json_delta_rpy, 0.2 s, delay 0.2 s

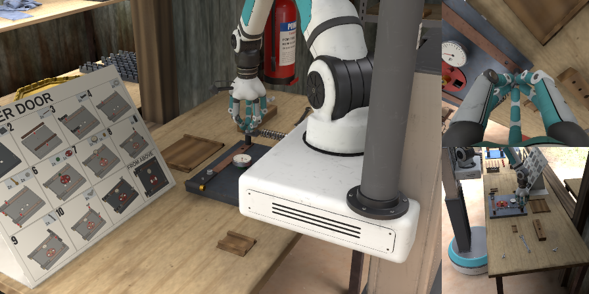R 461 -359 99, 0 0 -100, -21 -98 0, 16, tips 0 -17 145, 14 -5 145, 9 12 145, -9 13 145, -15 -5 144. Base. Camera -206 846 704, 48 -76 -44, -85 -52 -3

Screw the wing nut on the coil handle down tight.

{"arm": {"position": {"x": 0.7, "y": 0.6, "z": -0.8}, "rotation": {"roll": 0.0, "pitch": 0.1, "yaw": -3.9}, "grip": 0.15, "ring": {"ring_x": -1.1, "ring_y": 0.3, "ring_z": 0.7}}}
